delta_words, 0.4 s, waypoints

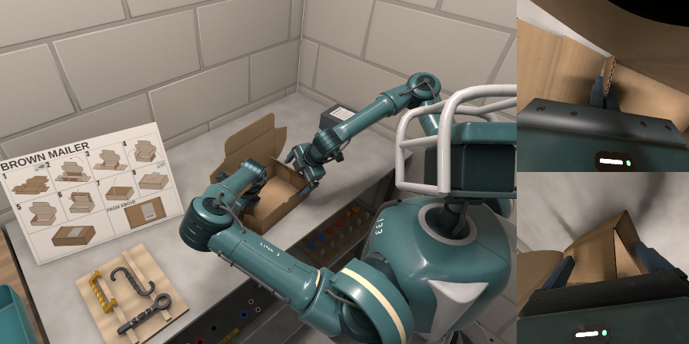R 119 738 801, -31 89 32, 37 43 -82, 110. L -63 808 709, -22 96 15, 55 0 83, 3. Base. Camera 825, 0 67 74, 100 0 0

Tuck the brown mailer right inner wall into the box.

R left 26 down 18 near 6 tipnear 11 ccw 15 tipright 7 close 1 L right 2 down 23 tipnear 1 cw 1 tipright 2 close 3 B500500500
